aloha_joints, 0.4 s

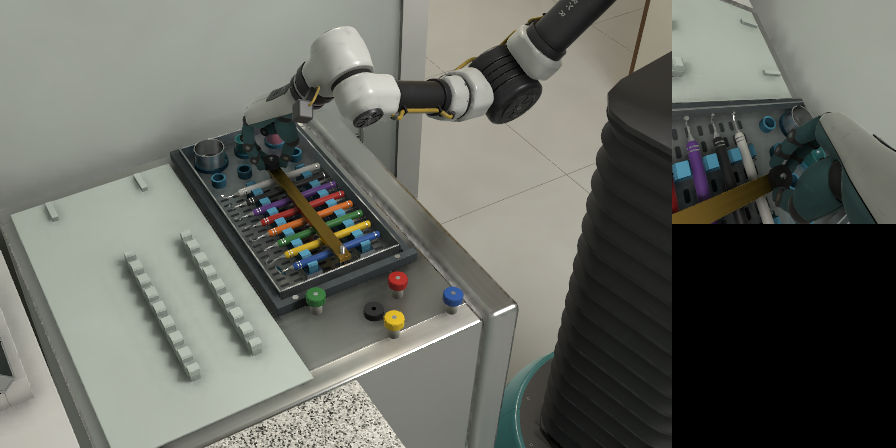R joints 24 23 93 -9 -91 52, 509 -458 47, 2 -3 -100, 53 -85 3, 15, tips 8 31 123, 25 58 125, 5 62 125, -10 42 56, -22 41 51. Torso joints 344. Base. Camera 1115 471 901, -46 -59 -67, -78 63 -1
[0.416, 0.403, 1.616, -0.159, -1.591, 0.899, 0.15, 0.008, 0.031, 0.123, 0.025, 0.058, 0.125, 0.005, 0.062, 0.125, -0.010, 0.042, 0.056, -0.022, 0.041, 0.051, 0.344, 0.000, 0.000, 0.000]

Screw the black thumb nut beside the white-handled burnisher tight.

[0.414, 0.406, 1.616, -0.160, -1.592, 0.901, 0.34, 0.011, 0.020, 0.124, 0.025, 0.071, 0.125, 0.006, 0.072, 0.125, -0.010, 0.041, 0.060, -0.022, 0.041, 0.054, 0.344, 0.000, 0.000, 0.000]
